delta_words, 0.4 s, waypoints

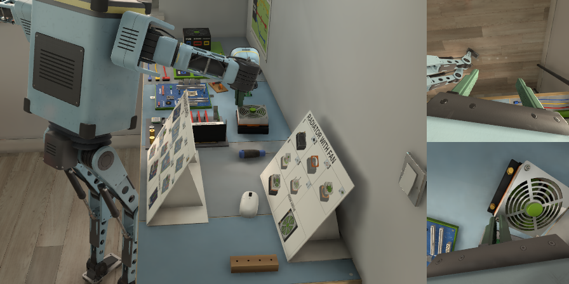R 129 944 1844, -1 100 0, 65 1 -76, 7. L -624 758 2076, -1 100 1, 20 -1 98, 82. Base. Camera 1021, 1 53 85, 100 -2 0

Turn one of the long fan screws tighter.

R down 6 open 15 L up 1 tipright 1 open 1 B500500500
